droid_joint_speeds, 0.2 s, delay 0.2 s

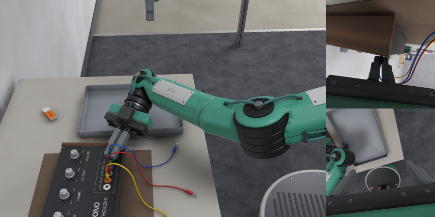R joints 105 17 -93 65 -78 97 -132, 711 -91 303, 0 0 -100, 0 -100 0, 110. L joints 73 12 -93 57 17 -108 -66, 780 247 74, 33 88 -34, -94 35 0, 6. Torso joints 607. Camera 602 846 732, 7 -76 -64, -100 -9 0

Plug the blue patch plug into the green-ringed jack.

[0.00, 0.00, 0.00, -0.01, 0.00, 0.00, -0.01, 0.00, -0.03, -0.02, 0.00, -0.05, -0.01, 0.03, 0.02, 1.00, -0.001]
